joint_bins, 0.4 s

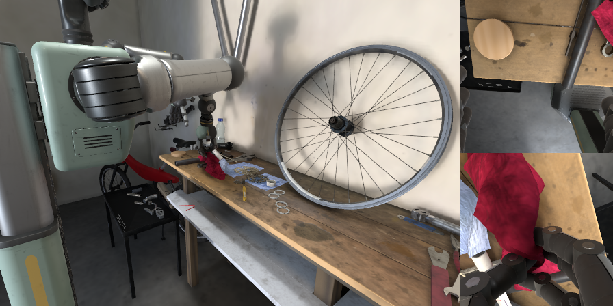R joints 99 -10 -101 71 -67 9 16, 526 193 97, 8 21 -97, -93 37 0, 1, tips 0 -7 143, 23 -4 142, 0 11 149, -23 -15 138. L joints 141 53 -144 93 -79 27 -151, 521 451 213, 0 0 -100, 0 -100 0, 126, tips 0 76 145, 23 -74 147, 0 -74 147, -23 -74 147. Torso joints 729. Camera -23 -734 404, 57 77 -27, 80 -59 1

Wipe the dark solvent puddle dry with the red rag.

162 142 139 160 119 150 150 0 128 128 129 128 128 128 128 128 128 128 128 128 128 128 128 128 128 128 128 255 128 128 128 128 128 128 128 128 128 128 128 128 129
